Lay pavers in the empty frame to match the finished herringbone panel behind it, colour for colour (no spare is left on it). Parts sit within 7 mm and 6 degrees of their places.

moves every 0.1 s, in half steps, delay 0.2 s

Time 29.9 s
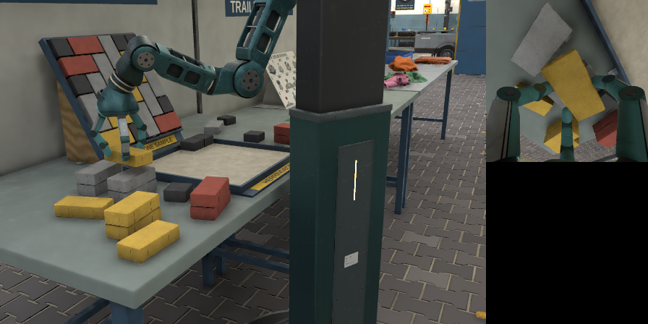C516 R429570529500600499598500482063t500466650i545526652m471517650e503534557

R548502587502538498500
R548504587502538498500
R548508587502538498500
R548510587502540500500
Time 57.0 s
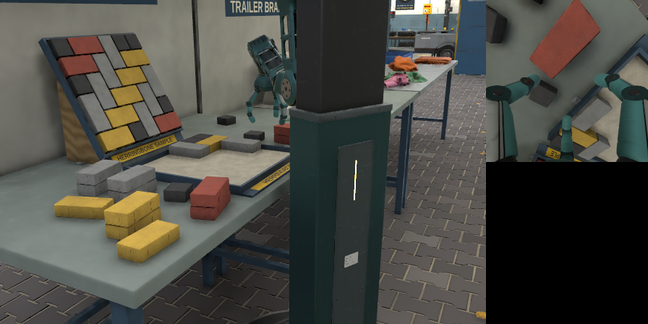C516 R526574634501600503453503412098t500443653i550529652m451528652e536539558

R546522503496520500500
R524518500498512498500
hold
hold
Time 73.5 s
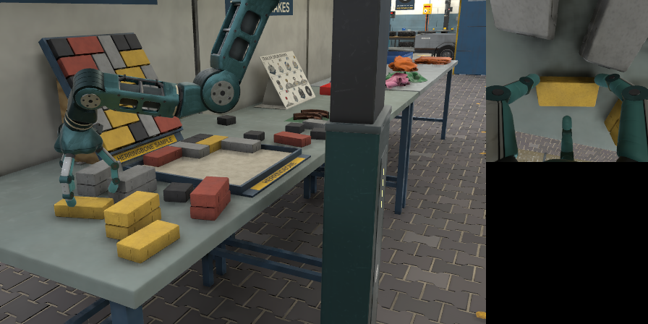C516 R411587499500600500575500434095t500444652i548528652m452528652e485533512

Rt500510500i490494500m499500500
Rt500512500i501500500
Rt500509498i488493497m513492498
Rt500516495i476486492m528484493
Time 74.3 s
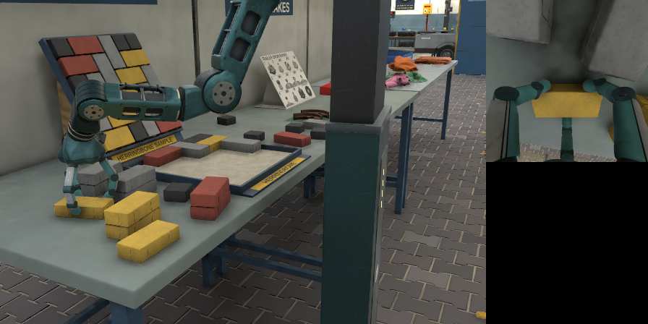C516 R411590500500600500575500434065t500464650i531518651m456526652e486533512

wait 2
R498492498
R498482498
R498470500i475487488m540477486
R500462500i475487488
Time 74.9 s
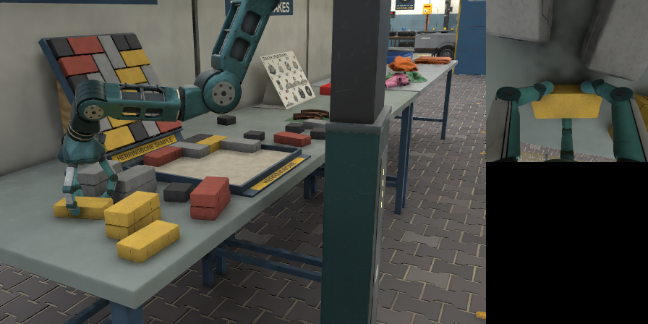C516 R411590500500600500575500434063t500466650i529517650m455526652e485533512

R500450500i475488489
R504444504i475488489
R513440515500508500500i475488489
R526442530500518500500i475488489
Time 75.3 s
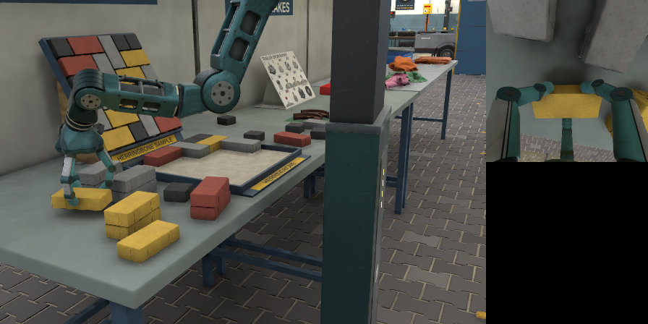C516 R411582500500600500575500434063t500467650i529517650m455526652e485533512

R541452549500528500500i475489489
R554466563500536500500i475489489
R561480570500540500500i475489489
R561490570500542500500i474489489
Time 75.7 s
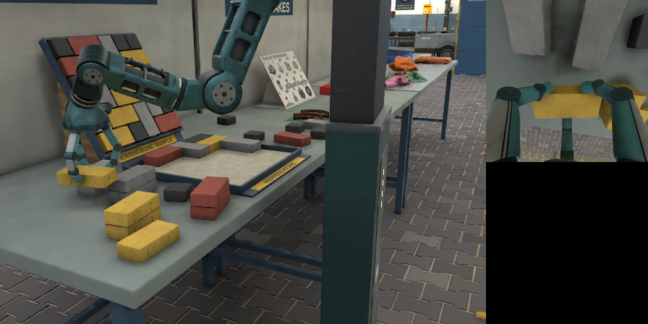C516 R417572507500600500565500424063t500467650i529517650m455526652e489535515

R561498572500542498500i474490489m540477486
R559500570500540498500i474490489
R559500570500540500500i474490489
R561500570500540500500i474490489
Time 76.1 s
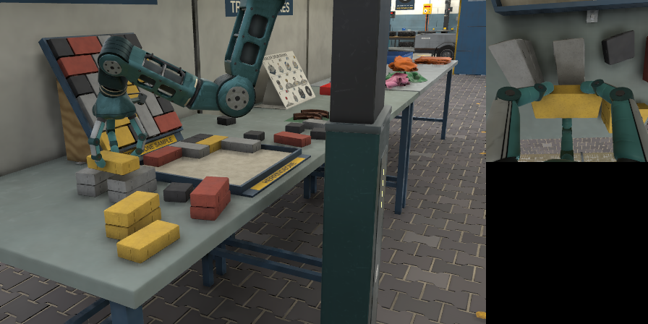C516 R429570522500600500540500408063t500467650i529517650m455526652e497537520

R561506570500542500500t500513496i474491489m540478486
R559514570502540500500i474491489m540478486
R559514570502540500500i474491489m540478486
R561510570500540502500i474491489m540478486
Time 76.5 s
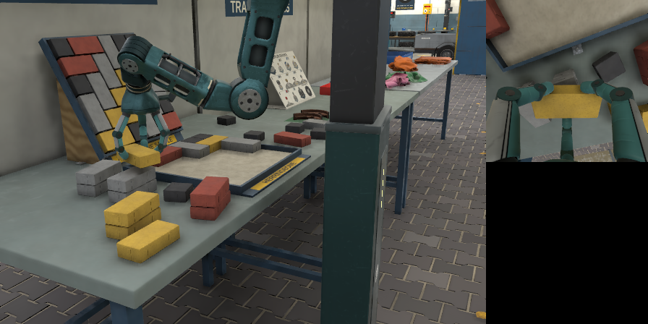C516 R441571536500600499512500401063t500467650i529517650m455526652e506539524

R561512570500540502500i474491489m540478486
R561518568500540500500i474492489m540478486
R559516568500540498500i474492489m540478486
R559508568502540498500i474492489
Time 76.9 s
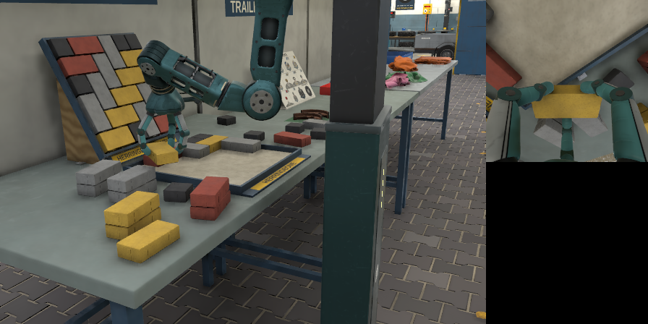C516 R454575550499600500483499401063t500467650i529517650m455526652e514540526

R559502570502540498500i474492490m540478486
R559500570502540498500i474492490m540478486
R559498570500540500500i474492490m540478486
R559496570500542500500i474493490m540478486
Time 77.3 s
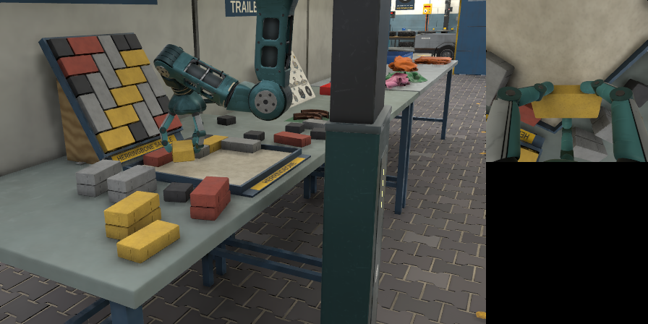C516 R466577565500600500456500410063t500467650i529517650m455526652e516540526

R559494570502542500500i474493490m540478486
R559496570502540500500t499512496i474493490m540478486
R559498570502540500500i474493490m540478486
R557500568502538500500i474493490m540478486
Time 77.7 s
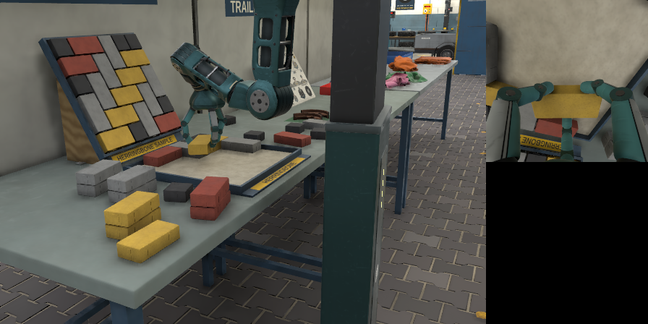C516 R478577579500600500432500427063t500467650i529517650m455526652e515540528

R546504557502532498500i474493490m540478486
R535506542500524498500i474494490m540478486
R518504523t499512496i474494490m540478486
R505500508502504500500t499512496i474494490m540478486
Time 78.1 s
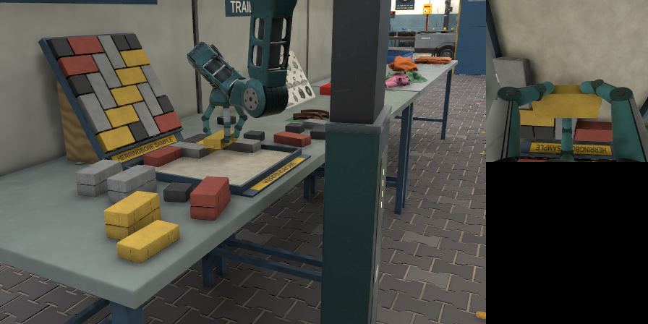C516 R489578592500600500416500446063t500467650i529517650m455526652e512540533

Rt499512496i474494490m540478486
Rt499512496i474494490m540478486
Rt499512496i474494490m540478486
Rt499512496i474495490m540478486
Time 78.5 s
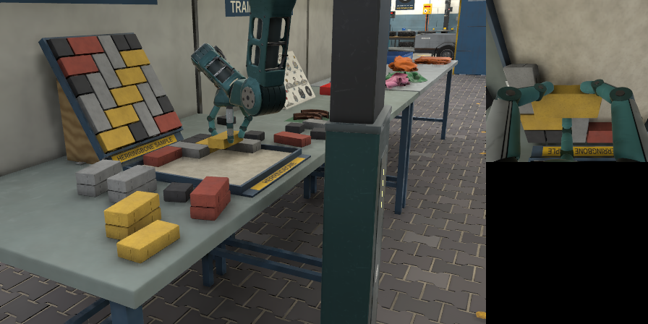C516 R490579594500600500414500449063t500467650i529517650m455526652e512540533

R502508500500500504500i474495490m540478485
R502526496503500508500t499511496i474495490m540478485
R502536494t499511496i474495490m540478485
R502534496502500504500t499511496i474495490m540478485
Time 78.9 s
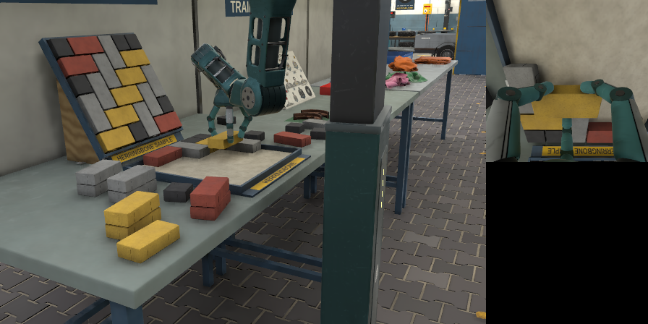C516 R490580594499600500414499449063t500467650i529517650m455526652e513540532

R500526502t499511496i474495490m540478485
R502518504t499511496i474496490m540478485
R502508506t499511496i474496490m540478485
Ri474496490m540478485
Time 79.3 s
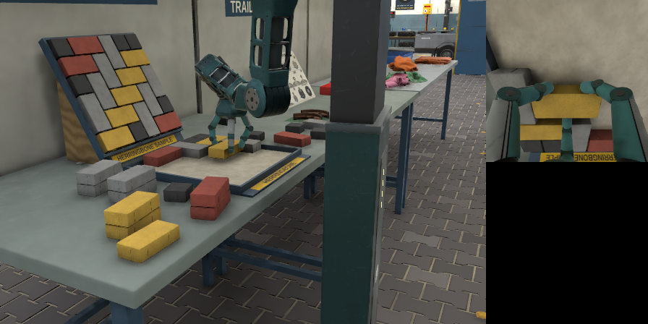C516 R490587593497600501414498449063t500467650i529517650m455526652e514540530

Ri474496490m540478485
Rt499511497i474496491m540478486
Rt499511497i474496491m540478486
Rt499511497i474497491m540478486
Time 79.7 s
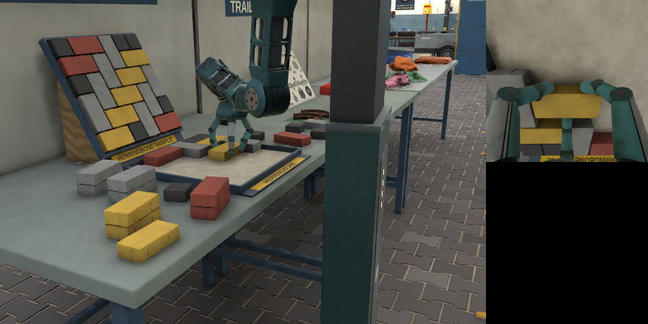C516 R491588594497600501414498449063t500467650i529517650m455526652e514540530

R500500500500500500500t499508497i482493494m532483491
R502502500t500503499i493499498m511494499
R502502500t500499500i501500500m499500500
hold
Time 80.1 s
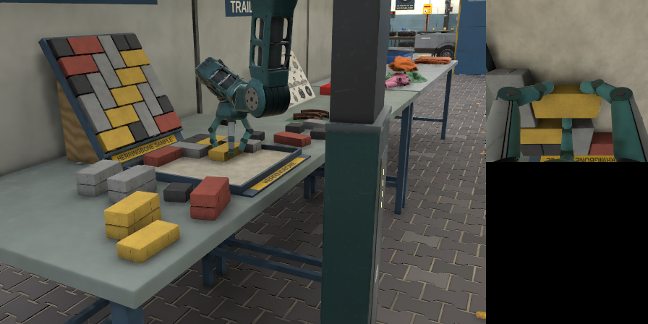C516 R491588594497600501414498449064t500466650i529517651m454527652e514540530

Rt500498500i502501500m499500500
R502498498502500506500t500497500i502501500
R504496498507500512500t500491500i507504500m497502500
R504492498511500517500t500482501i516509501m491505500
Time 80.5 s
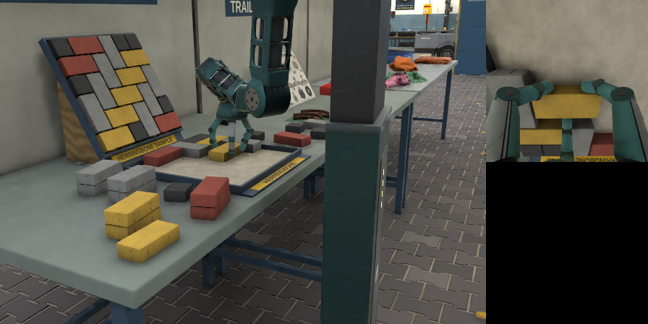C516 R491588594495600502414497449069t500464650i531518651m451528653e515540530

R504490498511500521500t500481502i517510502m487507500
R498492498511500519500i513507501m492504499
R492494503509500515500m499501500
R479498511m504498500
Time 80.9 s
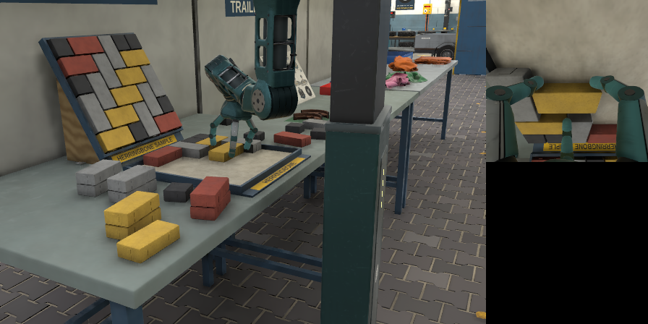C516 R491587594482598509415490449102t500445652i547527653m441534653e519540523

R469500518t500499500m505497500
R465500520m505497500
R467500520
R477500514m505497500
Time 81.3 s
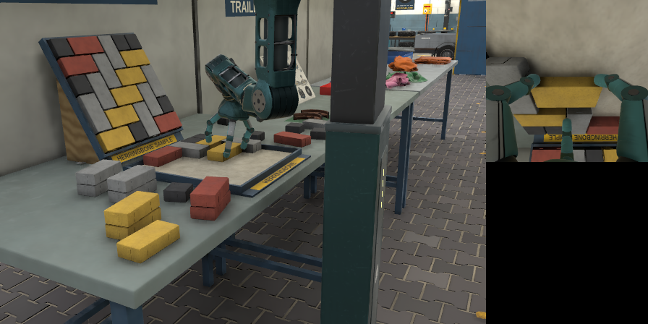C516 R486586597479597511415488449102t500443652i550529652m445532652e517540526

R487500509i497498500m503498500
R494500504t500504500i492495500m507496500
Rt500507500i490494500m508495500
hold
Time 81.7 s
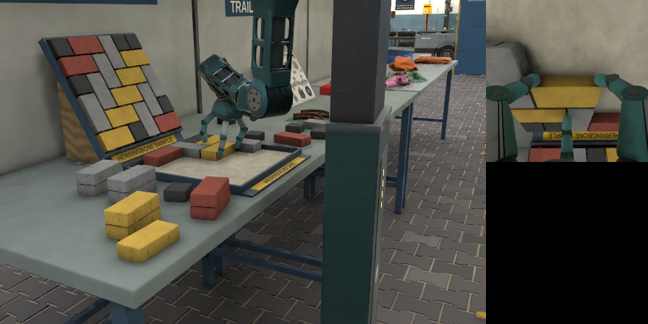C516 R483586598479597511415488449098t500443652i549528652m450529652e515540529

Rt500504500i496497500
Rt500501500i498499500
R500494500t500499500i500500501m499501500
R504488498t500496500i503502500m495503500
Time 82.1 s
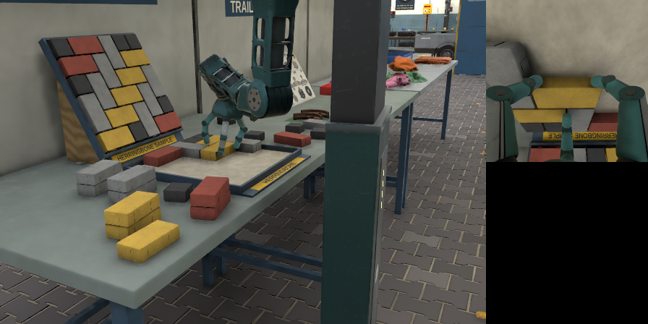C516 R483586598479597511415488449087t500447653i545526652m456525652e515540529

R504478498t500495500i505503500m493504500
R504470502t500495500i505503500m493504500
R511466521500494496500i504502500
R523468547500486494500m498501500
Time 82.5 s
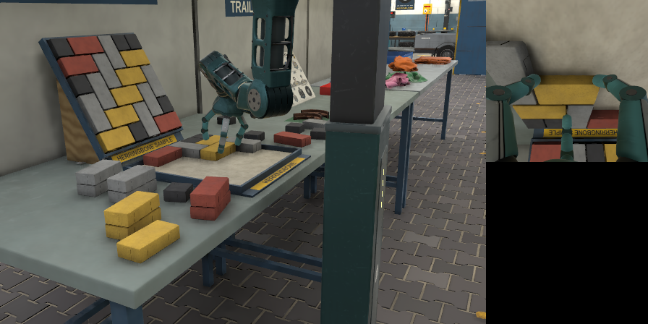C516 R483582598479597512415488448098t500442653i549529653m451528652e515540529

R537480576499476490500
R546492595499472486500
R551498605499470484500
R551500605499468484500
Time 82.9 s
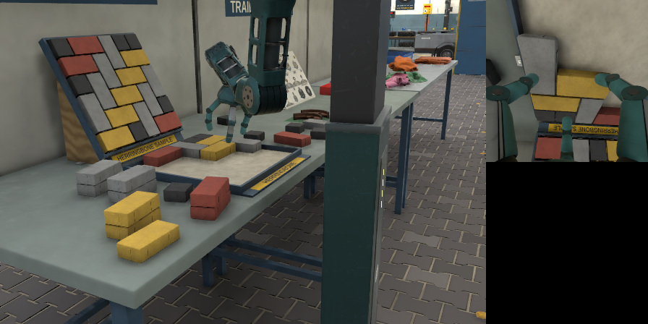C516 R490578612484598508423493437102t500441653i551530653m449530652e512539538

R551502605497466486500
R551504603497468486500
R551512603497468486500
R546520597497470488500
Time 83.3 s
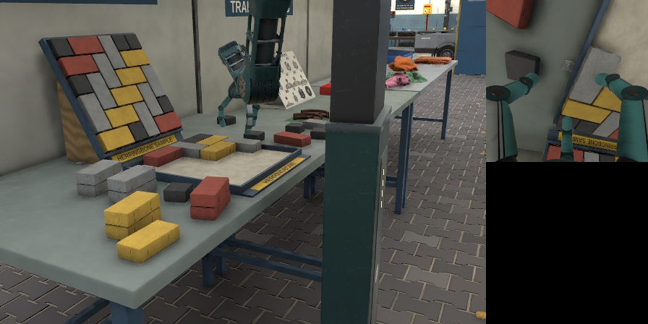C516 R501578633493600503439498421102t500441653i551530653m449530652e510534555

R537526578497476490500
R525528550500484494500
R512522523
hold
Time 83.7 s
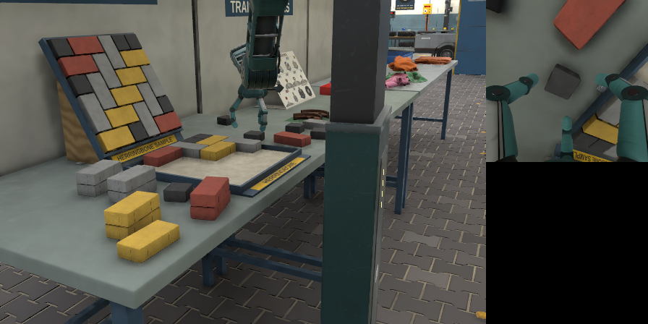C516 R509583649499600499454499411102t500441653i551530653m449530652e511528569

R498500500502500500500
hold
R498504500t500504500i498499500m502499500
R498524500t500509500i493496500m507496500
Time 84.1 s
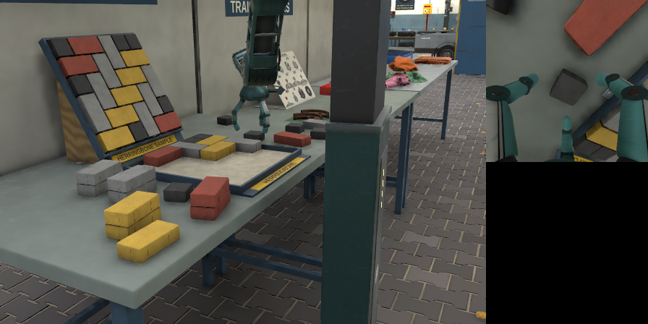C516 R510584650500600500454500411102t500441653i551530653m449530652e511528569

R500540498t500512500i490494500m510494500
R500532498i490494500m510494500
R500512500t500510500i490494500m510494500
Rt500511500i490494500m510494500
